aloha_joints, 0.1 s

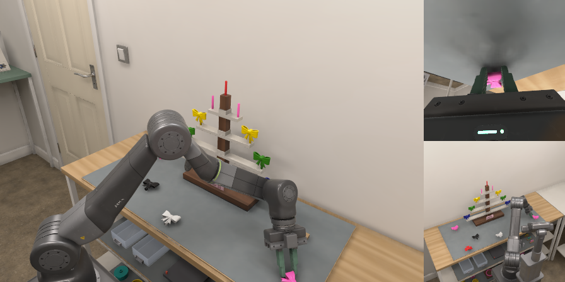R joints 36 53 67 -33 65 -74, 456 -499 28, -31 -39 -87, 80 -60 -1, 26. Torso joints 336. Base. Camera -161 -703 773, 69 55 -48, 63 -78 2
[0.636, 0.925, 1.173, -0.584, 1.136, -1.286, 0.24, 0.336, 0.000, 0.000, 0.000]

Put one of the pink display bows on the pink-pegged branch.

[0.635, 0.924, 1.172, -0.583, 1.138, -1.286, 0.20, 0.336, 0.000, 0.000, 0.000]
